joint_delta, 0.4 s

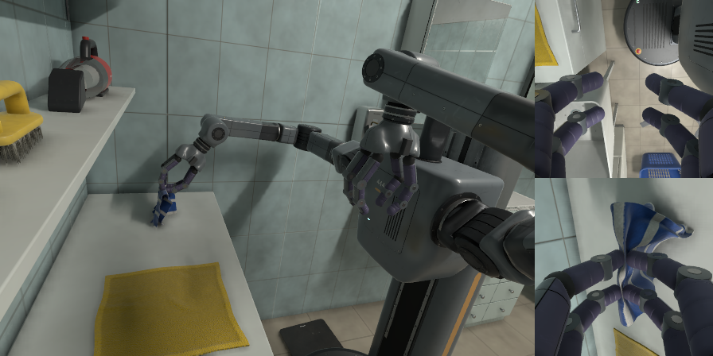R joints -25 89 31 99 -96 58 11, 675 -483 994, 62 0 -78, -78 0 -62, 0, tips 23 -7 176, 22 12 175, -22 6 176, -22 -11 176. L joints 139 54 -90 128 -44 102 -105, 259 90 1188, 4 0 -100, -100 8 -4, 46, tips 22 32 176, 22 -32 176, -22 -32 176, -22 33 176. Torso joints 555. Camera 689 588 1445, -32 -88 -35, -95 30 11

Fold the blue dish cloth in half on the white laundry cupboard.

R425293619623370523469500t499526485i500465480m500464477r500537478 L499500499502498499500501t500500501i500500500m500500500r500500500 T501
